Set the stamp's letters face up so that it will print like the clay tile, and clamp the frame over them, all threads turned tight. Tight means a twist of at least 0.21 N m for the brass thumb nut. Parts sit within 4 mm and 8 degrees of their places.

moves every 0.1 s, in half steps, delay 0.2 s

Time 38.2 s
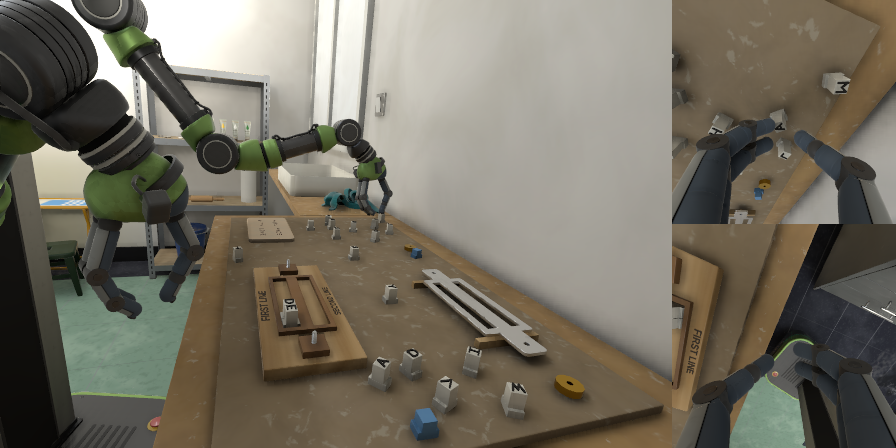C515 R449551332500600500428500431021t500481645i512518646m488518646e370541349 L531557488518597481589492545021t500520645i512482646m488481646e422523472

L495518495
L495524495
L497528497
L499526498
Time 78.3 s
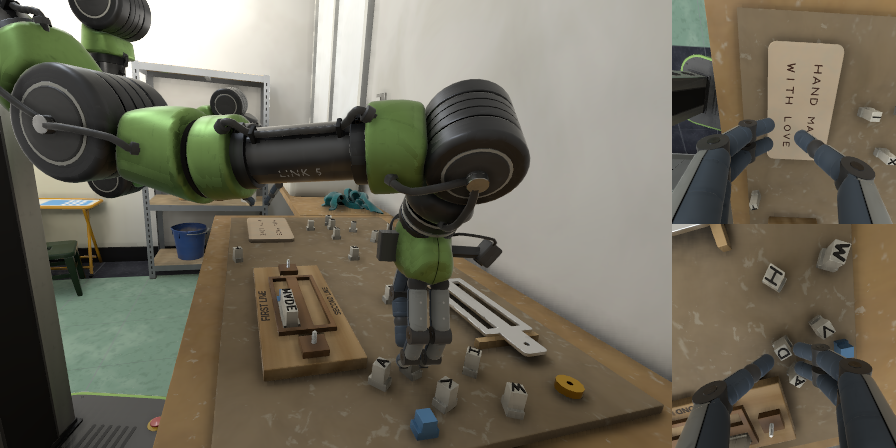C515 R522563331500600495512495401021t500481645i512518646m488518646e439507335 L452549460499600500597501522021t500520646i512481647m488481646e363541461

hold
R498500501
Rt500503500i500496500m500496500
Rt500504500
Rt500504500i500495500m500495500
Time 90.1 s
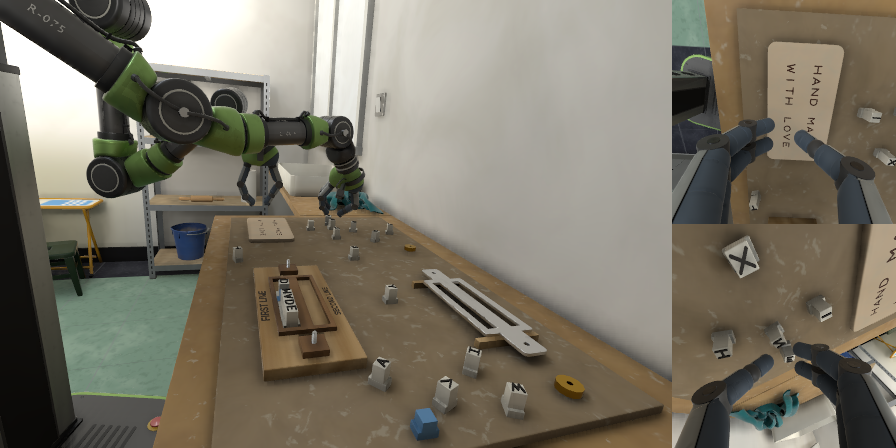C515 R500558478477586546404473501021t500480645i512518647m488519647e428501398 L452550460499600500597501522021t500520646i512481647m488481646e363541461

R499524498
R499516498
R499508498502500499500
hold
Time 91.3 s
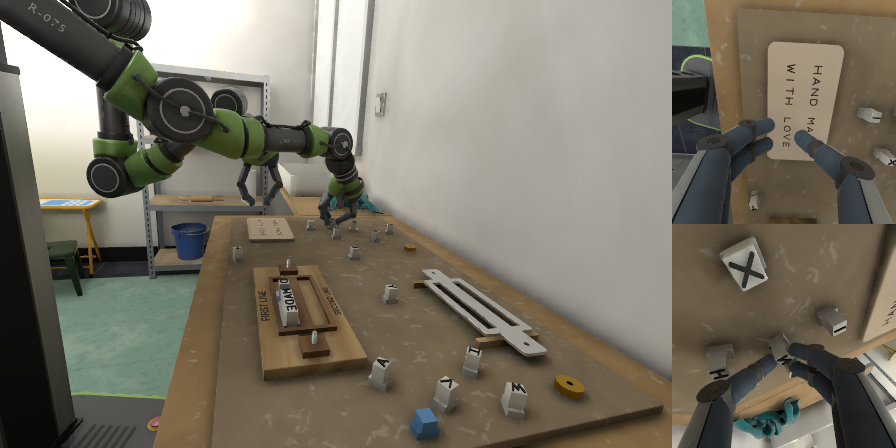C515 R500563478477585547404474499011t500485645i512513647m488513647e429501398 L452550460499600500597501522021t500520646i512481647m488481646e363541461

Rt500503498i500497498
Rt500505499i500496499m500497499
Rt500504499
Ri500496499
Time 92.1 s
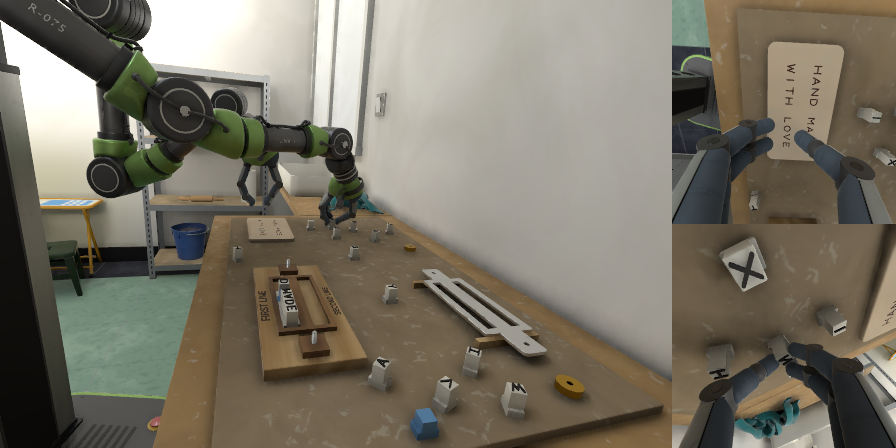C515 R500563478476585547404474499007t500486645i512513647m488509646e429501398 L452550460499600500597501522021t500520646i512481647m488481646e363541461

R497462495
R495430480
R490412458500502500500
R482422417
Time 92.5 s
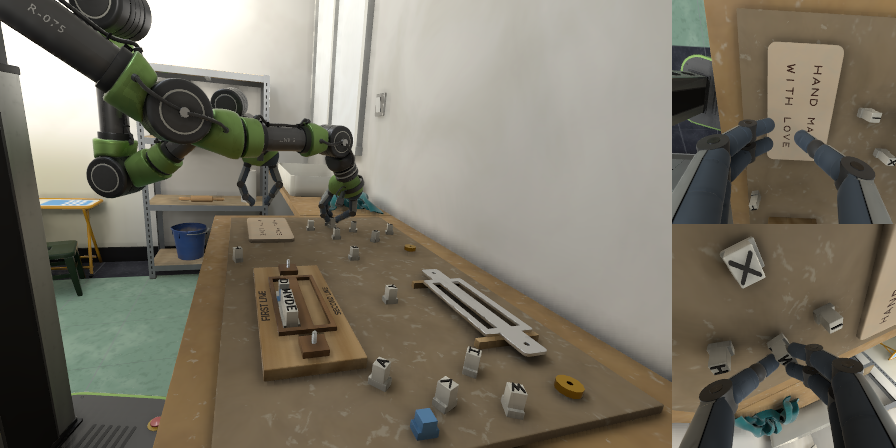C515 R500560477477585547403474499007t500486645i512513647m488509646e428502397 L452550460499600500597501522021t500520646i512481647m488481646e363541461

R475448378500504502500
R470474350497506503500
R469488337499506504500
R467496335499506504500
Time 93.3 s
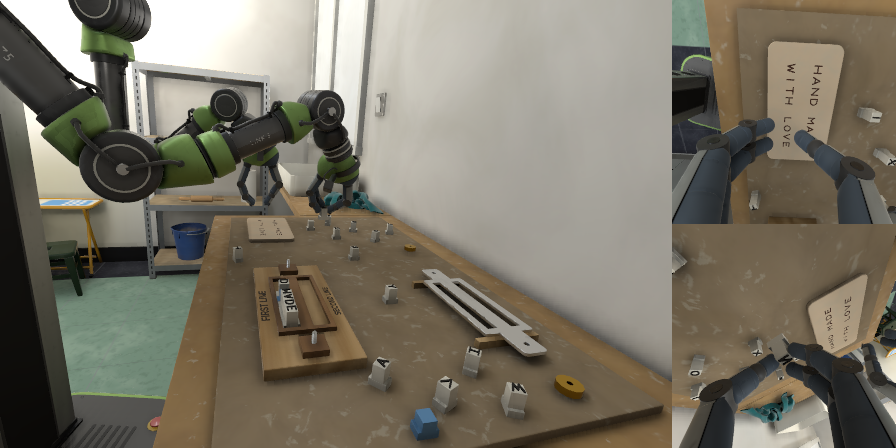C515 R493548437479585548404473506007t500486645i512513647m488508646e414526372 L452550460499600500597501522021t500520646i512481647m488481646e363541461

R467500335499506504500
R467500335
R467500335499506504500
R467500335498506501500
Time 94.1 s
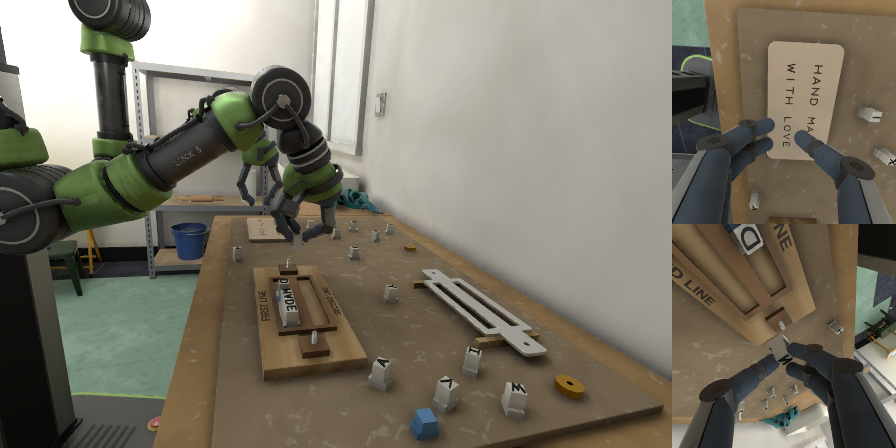C515 R483548383481586548405471513007t500486645i512513647m488508646e400535352 L452549460499600500597501522021t500520646i512481647m488481646e363541461

R491530463
R497534489
R499534498
R498526500
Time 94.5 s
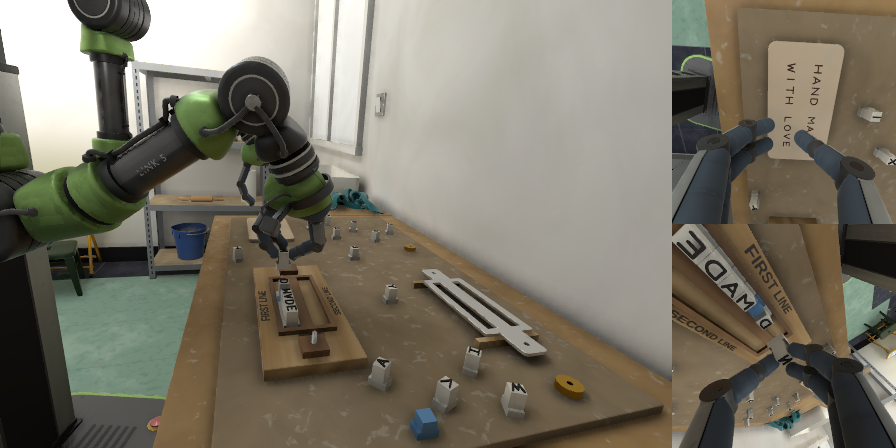C515 R481551370481585548405471514007t500486645i512513647m488508646e397536349 L452549460499600500597501522021t500520646i512481647m488481646e363541461

R498520500
R498512500
R498508500
hold
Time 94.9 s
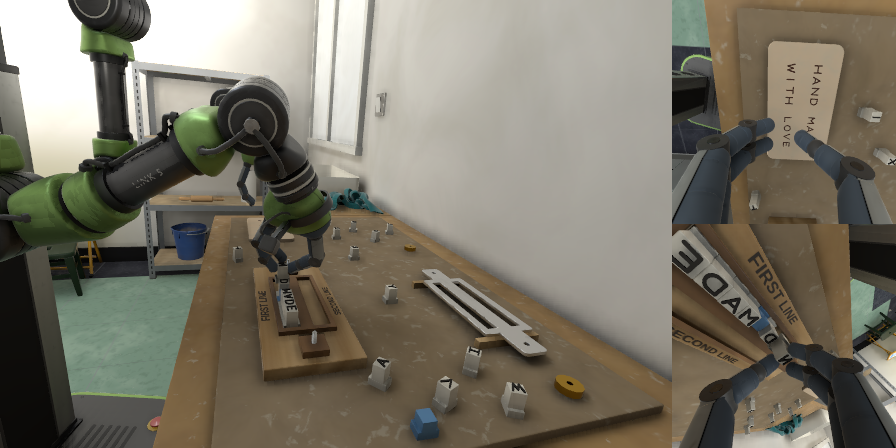C515 R481555370480585548406470514007t500486645i512513647m488508646e396537349 L452549460499600500597501522021t500520646i512481647m488481646e363541461

R498502501
hold
hold
hold
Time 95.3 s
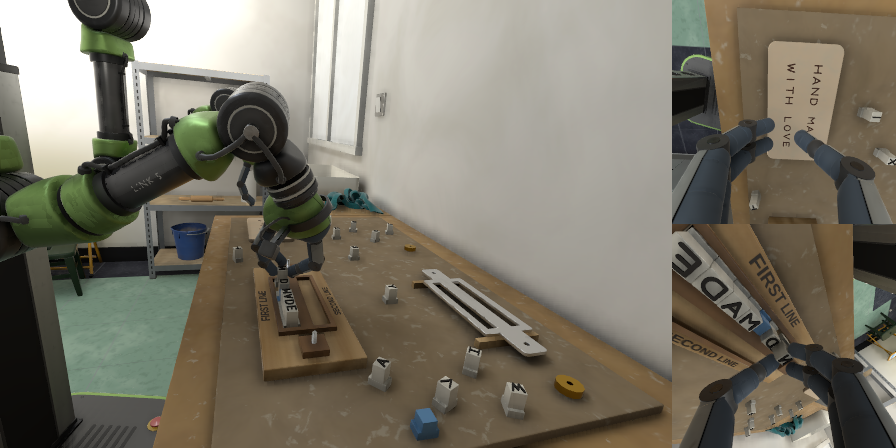C515 R481556370481586548406471514007t500486645i512513647m488508646e396537349 L452549460499600500597501522021t500520646i512481647m488481646e363541461

hold
hold
hold
R500500502
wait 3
R499500498
R500502494500502500500
R500504494
R500504494
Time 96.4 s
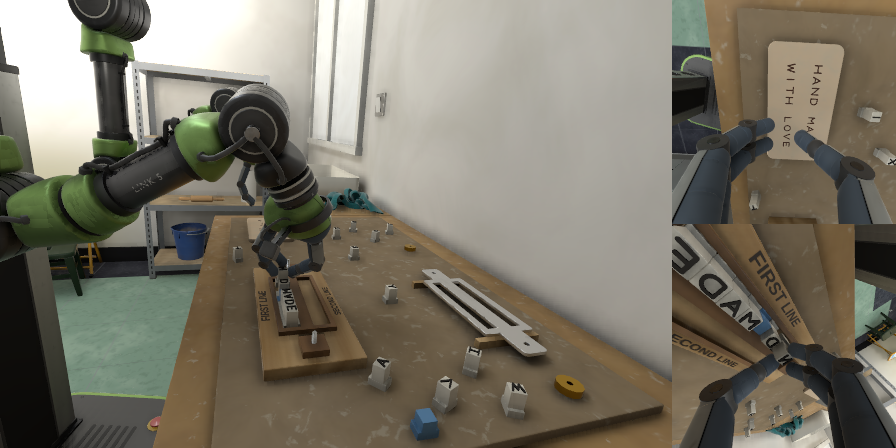C515 R481557370481586548406471514007t500486645i512513647m488508646e396537349 L452549460499600500597501522021t500520646i512481647m488481646e363541461

R499508498
R498512500
R498510500500498500500
R498508500500496500500
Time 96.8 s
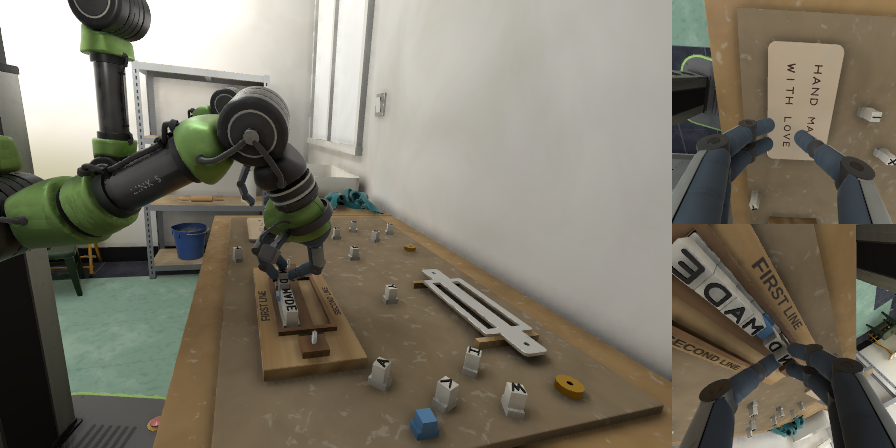C515 R481558369481585548406470515007t500486645i512513647m488508646e395537349 L452549460499600500597501522021t500520646i512481647m488481646e363541461

hold
hold
hold
Rt500502500i500494498
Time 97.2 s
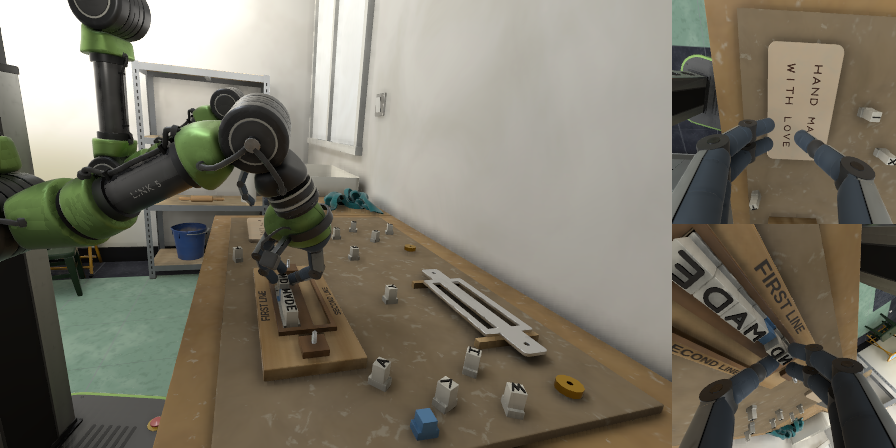C515 R481559369480585548406470514007t500486645i512513647m488508646e395537349 L452549460499600500597501522021t500520646i512481647m488481646e363541461

hold
hold
Rt500507498i500492497m500497499
R498502500t500507497i500493497m500496498
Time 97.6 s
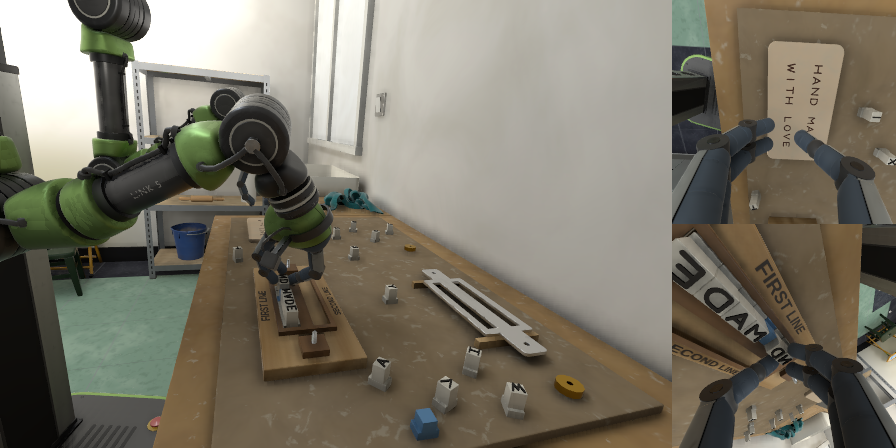C515 R481559369480585548405470513007t500486645i512512647m488508646e395537349 L452549460499600500597501522021t500520646i512481647m488481646e363541461

Rt500502499i500498499m500499500
Rt500498500i500501500m500503501
Rt500496501i500502500m500505501
Rt500495501i500503500m500506501
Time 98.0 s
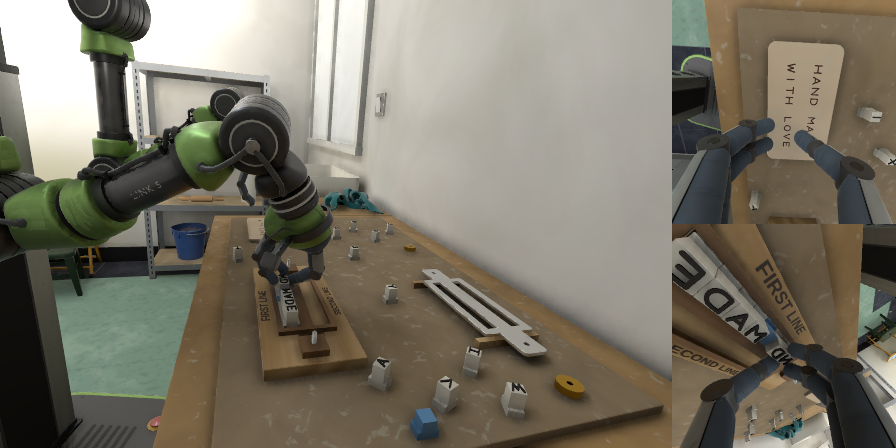C515 R481560369480585548405470513006t500487645i512513647m488506645e395537349 L452549460499600500597501522021t500520646i512481647m488481646e363541461

Rt500496500
Rt500498500i500502500m500505501
Rm500504501
Rm500504500
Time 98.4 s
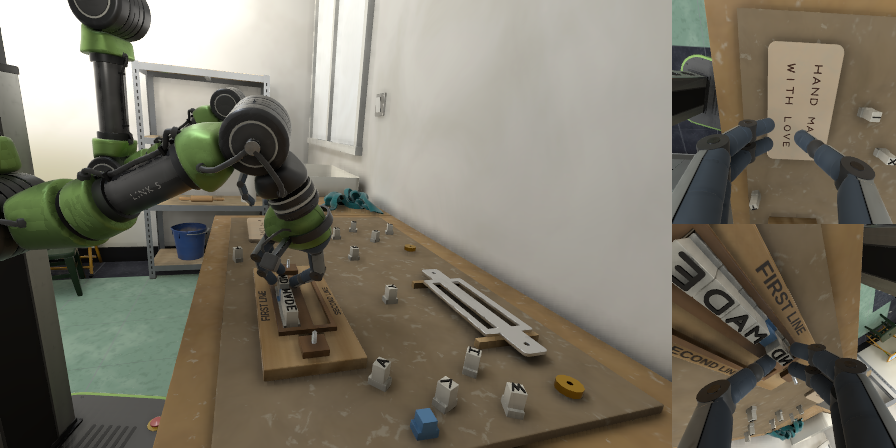C515 R481560369480585548405470513015t500482646i512516647m488512646e395537349 L452549460499600500597501522021t500520646i512481647m488481646e363541461

hold
Rm500502500
hold
hold
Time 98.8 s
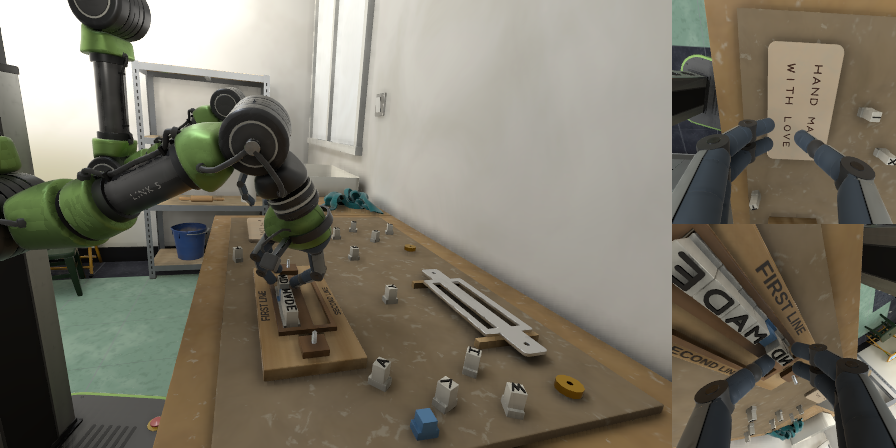C515 R481560369480585548405470513018t500482646i512517647m488517646e395537349 L452549460499600500597501522021t500520646i512481647m488481646e363541461

R500482502
R500464498498502500500
R516440479497512497500
R532430454493526496500t500499500i500502500m500502500
R559444422486546497500
R580468396482562498500
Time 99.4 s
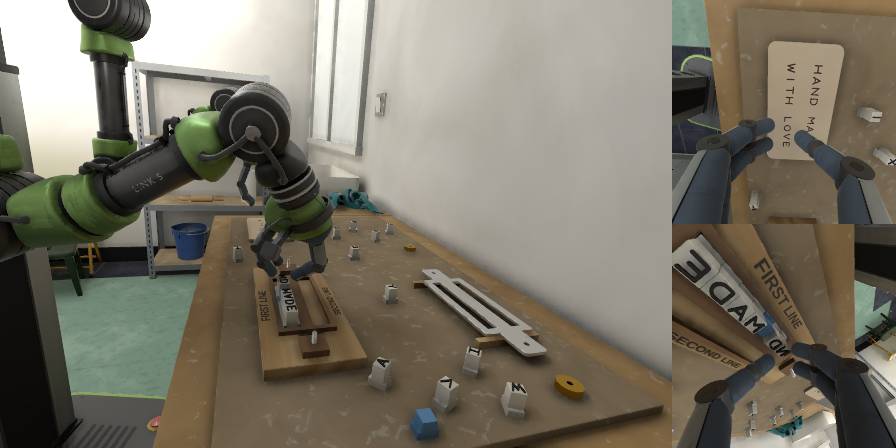C515 R483554368482586547406471517018t500481646i512517647m488517646e398536348 L452549460499600500597501522021t500520646i512481647m488481646e363541461

R595486377480572497500
R601492371478576499500
R599496370477578500500
R595502375479576503500
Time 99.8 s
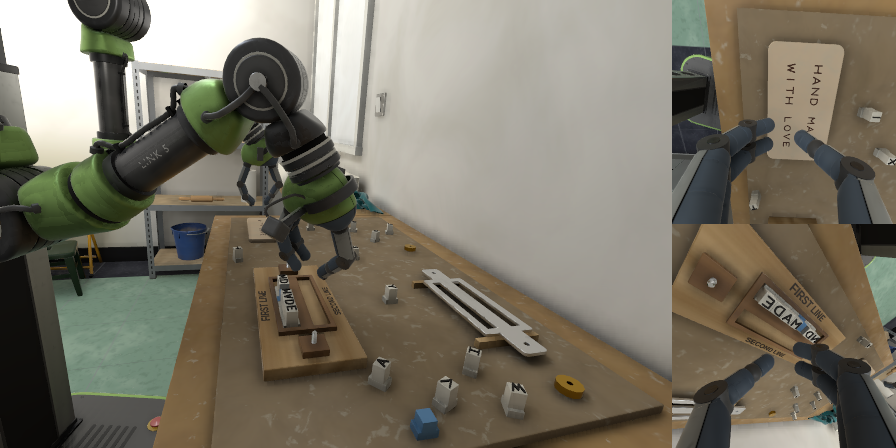C515 R497548351499590543417475551021t500481646i512518647m488519646e408532345 L452549460499600500597501522021t500520646i512481647m488481646e363541461

R579516398483562504500
R558532426485546502500
R533538459
R513536481
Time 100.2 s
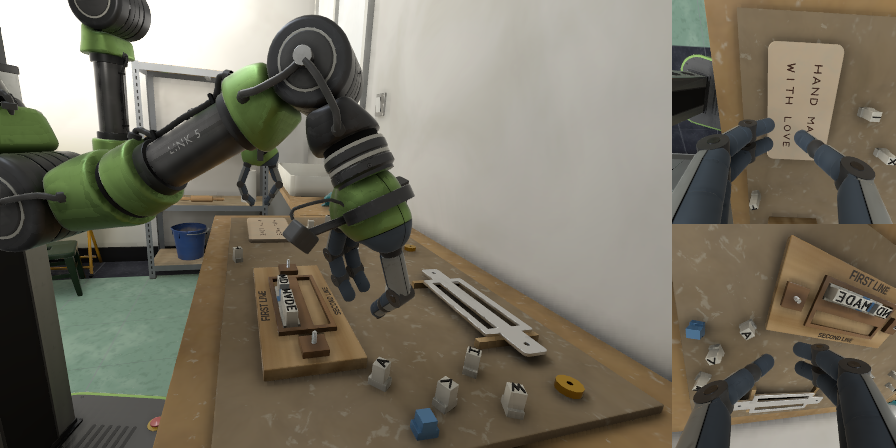C515 R512550331512595530444481581021t500481646i512518647m488519646e418526342 L452549460499600500597501522021t500520646i512481647m488481646e363541461

R501528494498504500500
R498522500
R498514501
hold
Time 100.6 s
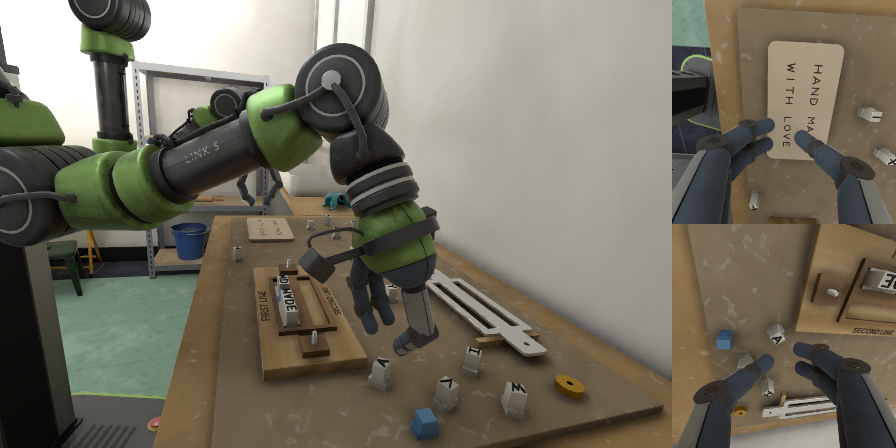C515 R515555327514595526451483586021t500481646i512518647m488519646e418526342 L452549460499600500597501522021t500520646i512481647m488481646e363541461

R500502500
hold
hold
hold
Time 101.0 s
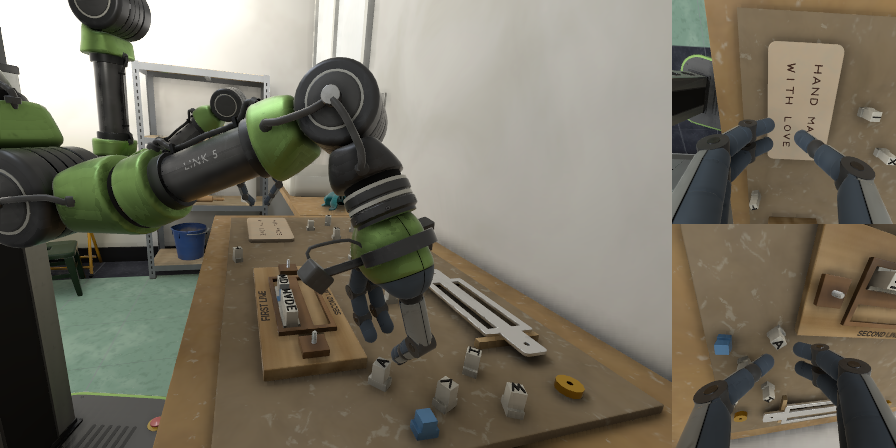C515 R515557327514595526451483586021t500481646i512518647m488519646e418526342 L452549460499600500597501522021t500520646i512481647m488481646e363541461

R498508500500496500500
R498518500500490500500
R498528500500490500500
R498530500
R498526500
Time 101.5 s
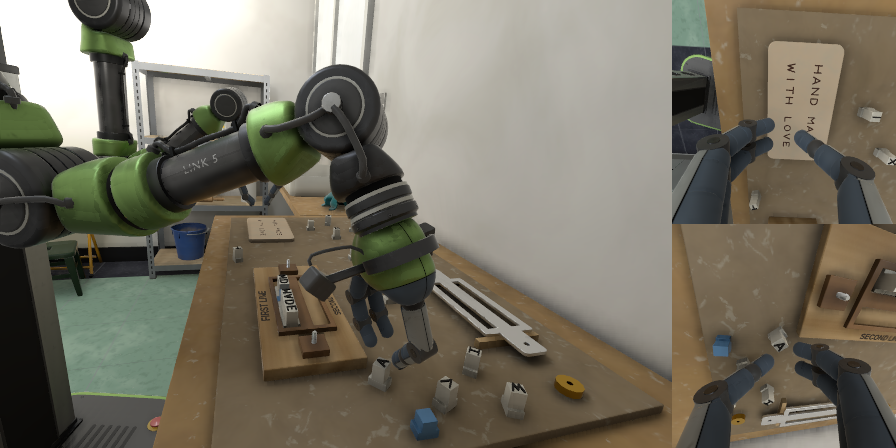C515 R515560327513595527448483584021t500481646i512518647m488519646e417527341 L452549460499600500597501522021t500520646i512481647m488481646e363541461

R498520500
hold
hold
hold
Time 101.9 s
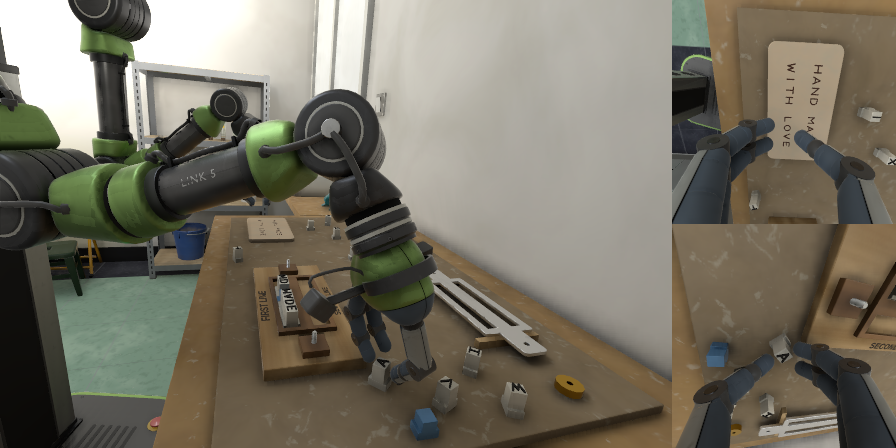C515 R515563327512595527447483583021t500481646i512518647m488519646e416527341 L452549460499600500597501522021t500520646i512481647m488481646e363541461

Rt500505500i500495500m500496500
Ri500494500m500495500
Rt500506500i500494500
Rt500504500i500495500m500495500
Rt500502499i500498499m500499500
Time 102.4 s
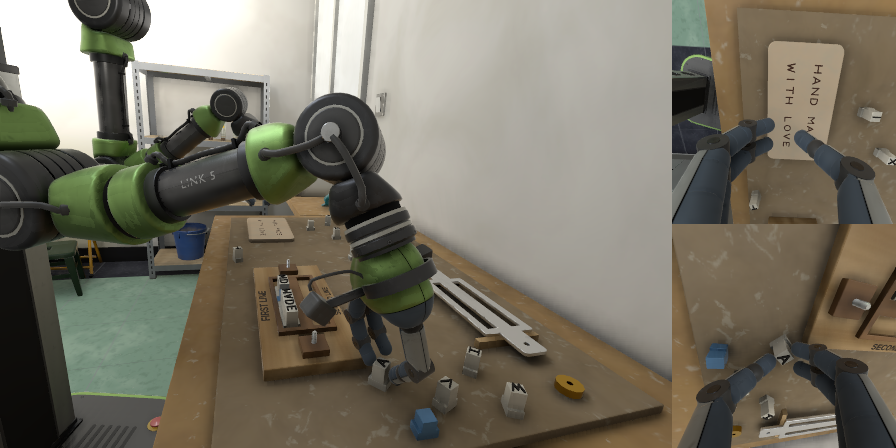C515 R515564327512595527447483583013t500485646i512514647m488515646e416527341 L452549460499600500597501522021t500520646i512481647m488481646e363541461

Rt500504498i500496498m500498499
hold
Rt500505498i500495498m500498499
Rt500504499
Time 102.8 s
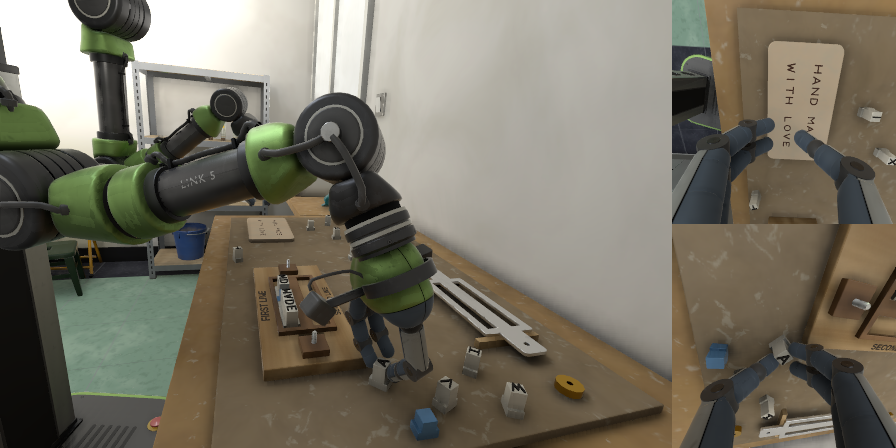C515 R515564327512595527447483583009t500487645i512513647m488512646e416527341 L452549460499600500597501522021t500520646i512481647m488481646e363541461

Ri500494498
hold
hold
R498486501500498500500
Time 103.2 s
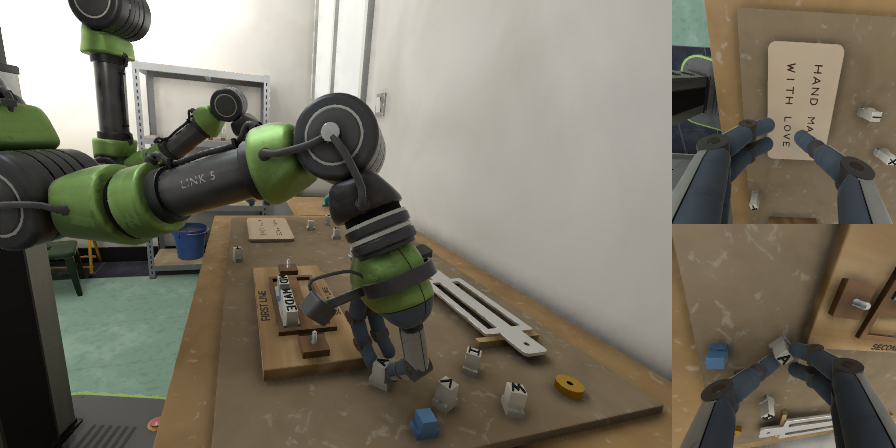C515 R515564327512595527447483583008t500487645i512513647m488511645e416527341 L452549460499600500597501522021t500520646i512481647m488481646e363541461

R497468503
R491438510500494500500
R482418522500490500500
R461422550500476500500
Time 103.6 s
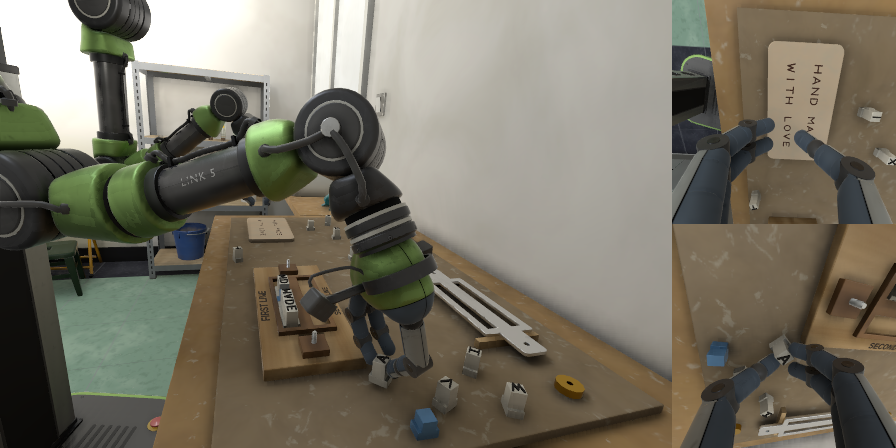C515 R515561327512595527446483583008t500487645i512513647m488511645e417527341 L452549460499600500597501522021t500520646i512481647m488481646e363541461

R440438582501460502500
R422464606501448502500
R413482616501442502500
R410494622501440502500
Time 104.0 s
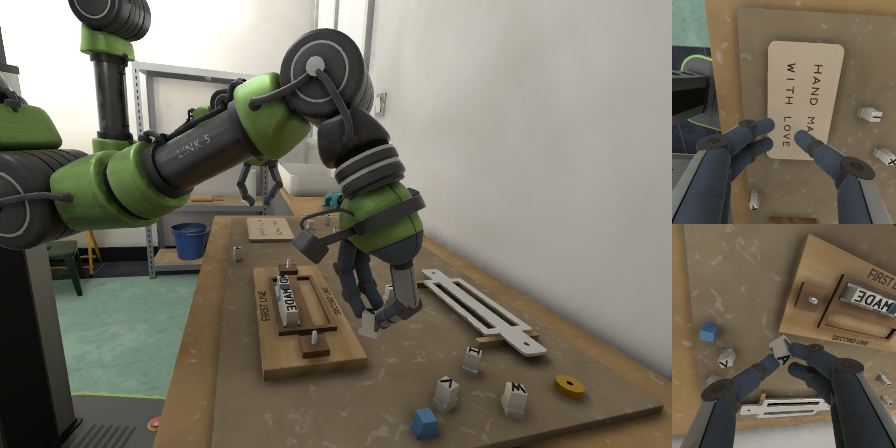C515 R509549336508595529435483574008t500487645i512513647m488511645e414529344 L452549460499600500597501522021t500520646i512481647m488481646e363541461

R409498624501438504500
R410500622501440504500
R413500618501440504500
R422502604501448502500
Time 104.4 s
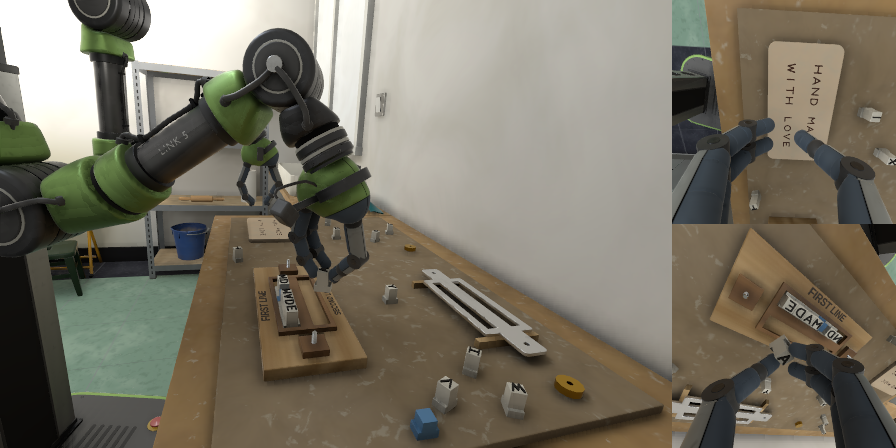C515 R494548357496596529414482548008t500487645i512513647m488511645e404534350 L452549460499600500597501522021t500520646i512481647m488481646e363541461

R435506587501458502500
R457518555501472502500
R479530528
R492536508
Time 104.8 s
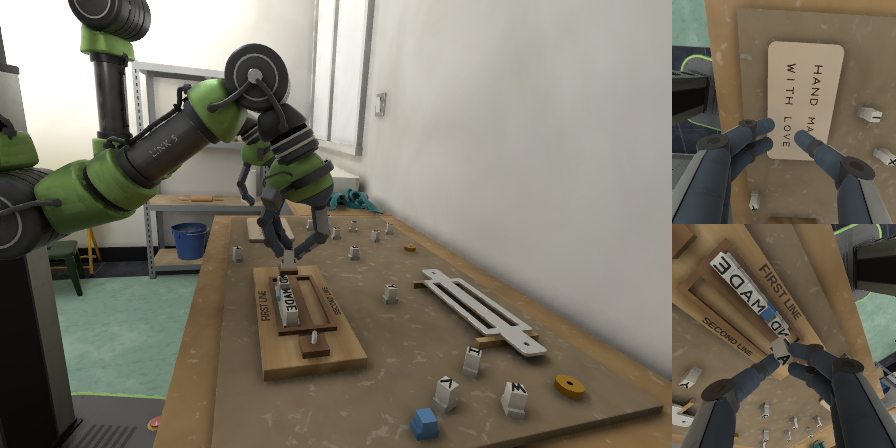C515 R481549373487595527404481521008t500487645i512513647m488511645e397536354 L452549460499600500597501522021t500520646i512481647m488481646e363541461

R498534501
R498526500
R498518500
R498512500
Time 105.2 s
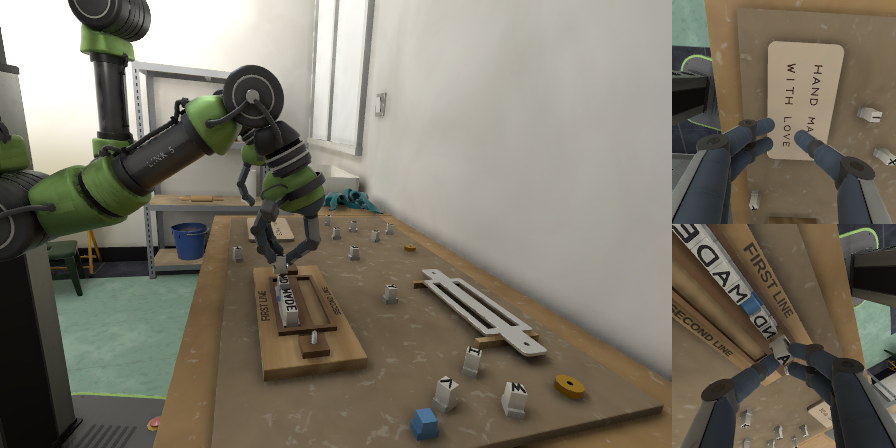C515 R480554375485595527404480517008t500487645i512513647m488511645e395537353 L452550460499600500597501522021t500520646i512481647m488481646e363541461

R498508500
hold
R498502500
hold
